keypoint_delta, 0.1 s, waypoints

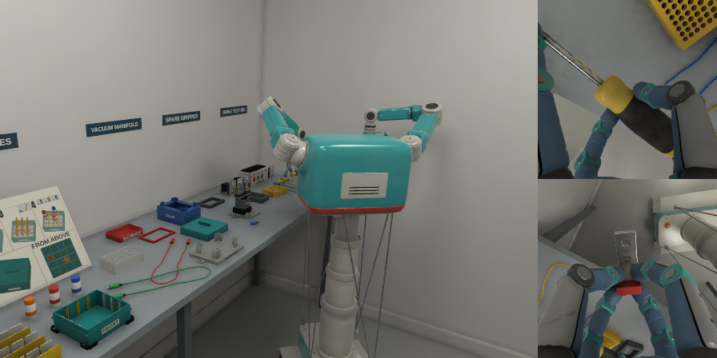R 537 443 2095, 0 100 1, -66 1 -75, 11, tips 0 -11 122, 13 0 122, 0 13 123, -13 0 122. L 161 557 2107, -1 100 0, -79 0 62, 21, tips 0 16 122, 86 0 117, 0 -18 123, -83 0 119. Base. Camera 1549, 1 27 96, 100 -4 0

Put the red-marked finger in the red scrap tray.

R501500501492501490506500506t500508496i485502491m500482490r515502491 L501550500511500492487500510t500475484i496500502m500536472r503500502 B501500500
